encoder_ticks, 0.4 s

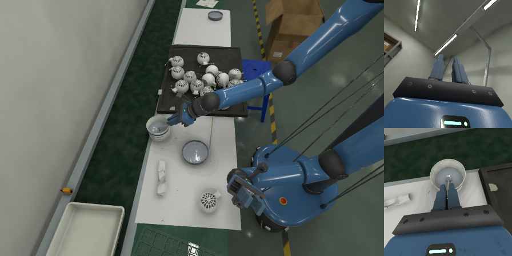R joints -24 36 51 -27 -43 -145, 762 12 102, 76 -1 -65, 2 -100 3, 8. L joints 10 9 76 -144 -89 -50, 480 418 333, -1 59 80, 88 -38 29, 24. Torso joints 656. Camera 613 567 847, 5 -58 -82, -100 -8 -1
1773,2462,2624,1735,1554,396,8,2160,2153,2913,409,1040,1475,24,656

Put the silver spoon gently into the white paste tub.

1773,2462,2618,1728,1562,403,0,2160,2153,2913,409,1040,1475,24,656
